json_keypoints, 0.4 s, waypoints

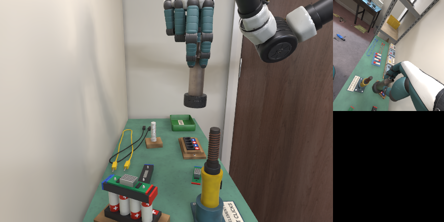R 474 -361 1100, 0 0 -100, 66 75 0, 17, tips 15 32 123, 25 64 125, 5 63 125, -10 43 56, -22 42 51. Base. Camera 707 -95 1103, -52 -81 -27, -84 54 1
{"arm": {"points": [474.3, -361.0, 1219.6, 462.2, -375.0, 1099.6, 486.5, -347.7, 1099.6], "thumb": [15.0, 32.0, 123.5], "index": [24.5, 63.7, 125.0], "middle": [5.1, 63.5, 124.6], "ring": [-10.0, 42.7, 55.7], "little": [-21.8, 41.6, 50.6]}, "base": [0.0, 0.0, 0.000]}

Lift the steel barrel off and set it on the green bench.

{"arm": {"points": [484.6, -439.1, 1139.6, 478.0, -447.8, 1019.6, 490.8, -429.8, 1019.6], "thumb": [17.9, 54.7, 114.6], "index": [21.8, 50.8, 121.0], "middle": [5.2, 52.7, 119.9], "ring": [-10.2, 42.9, 55.4], "little": [-21.4, 41.6, 50.5]}, "base": [-0.1, -0.1, -0.001]}
